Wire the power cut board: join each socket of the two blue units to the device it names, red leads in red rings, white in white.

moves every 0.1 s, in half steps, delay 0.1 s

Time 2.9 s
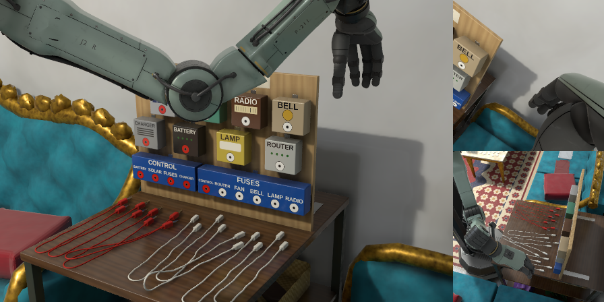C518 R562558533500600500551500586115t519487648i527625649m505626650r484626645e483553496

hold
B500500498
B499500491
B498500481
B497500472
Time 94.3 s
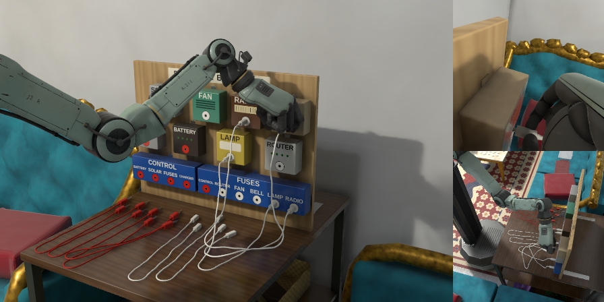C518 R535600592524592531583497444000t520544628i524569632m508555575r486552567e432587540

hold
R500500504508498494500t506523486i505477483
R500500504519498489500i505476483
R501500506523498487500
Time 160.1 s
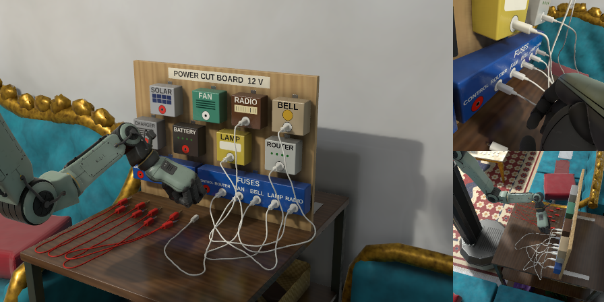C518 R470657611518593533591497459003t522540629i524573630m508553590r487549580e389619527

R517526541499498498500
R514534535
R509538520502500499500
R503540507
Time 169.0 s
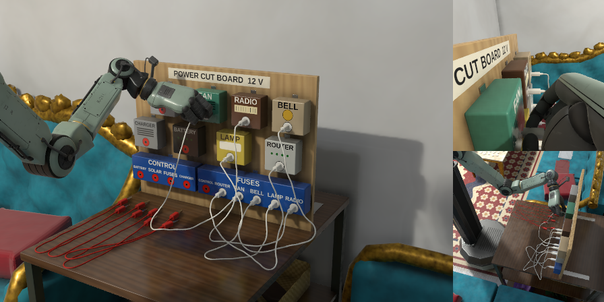C518 R482600628557573538570481431000t519545627i524569631m508555575r486552567e395602553

hold
hold
hold
R509504515
R512506516
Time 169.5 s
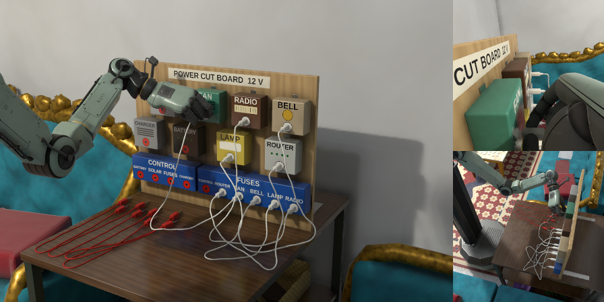C518 R482600628557573538570481431000t519545627i524570631m508555575r486552567e395602553

hold
hold
R513506518
R516506521
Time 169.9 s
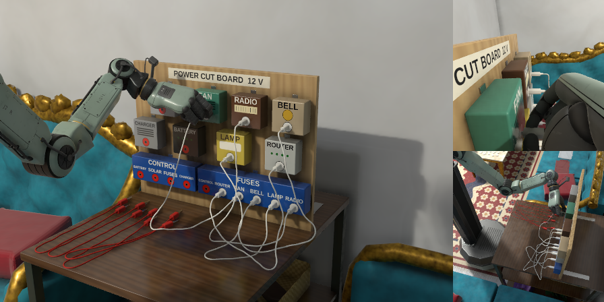C518 R482600628557573538570481431000t519545627i524570631m508555575r486552567e395602553

hold
hold
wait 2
R504502509t507520489i505479486m500499501r500500501
R497500504t505510495i502488492m500499506r500498505
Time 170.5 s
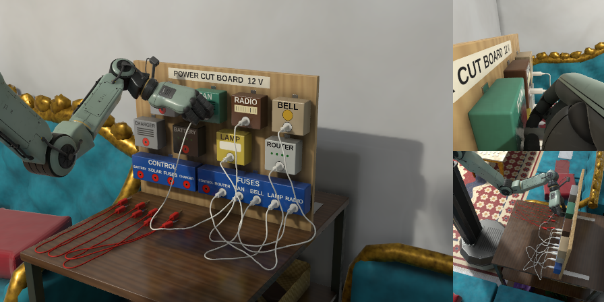C518 R482600629557573538570481431000t518545627i524570631m508555575r486552567e395601553

Rt504499500i500500498m500499509r500497509
R496496502500500500500t503494501i499504499m500499512r500499508
R490478487t503494502i499504500m500499510r500499508
R478462471498500501500t502494502i499503500m500499505r500499508
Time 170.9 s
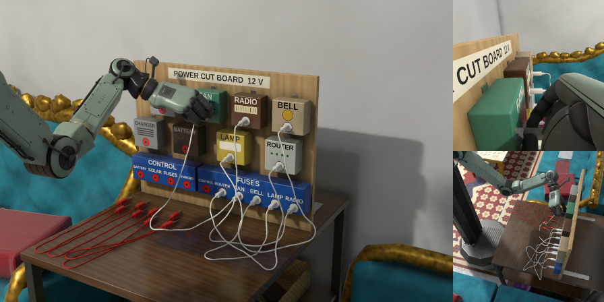C518 R482599628557573539570481432002t522542628i524572630m508553586r486549576e395602552

R459466455497498504500t501498501i500501500m500500502r500499504
R440482453495496509500r500500501
R424508474491490518500r500500498
R413528498485486525500t499501500
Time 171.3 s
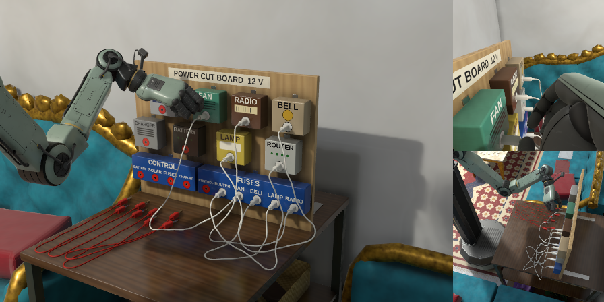C518 R471594619552576538573483434006t523538629i524574631m508552590r487548581e390607548

R410540511484486527500r500500499
R412542515484484527500
R415548511484484527500
R423558509487488524500
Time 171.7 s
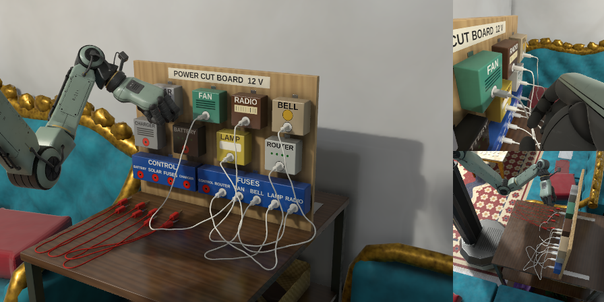C518 R451603621532589534583491445005t522539629i524574631m508552590r487548580e385608549

R437574507492492515500
R450588506
R459594506
R464594503
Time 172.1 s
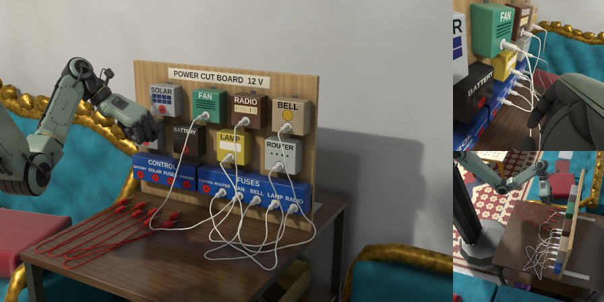C518 R437620623522593530586496449005t522539629i524574631m508552590r487548580e379612543

R466594503
R468594502
R473596499
R483598497
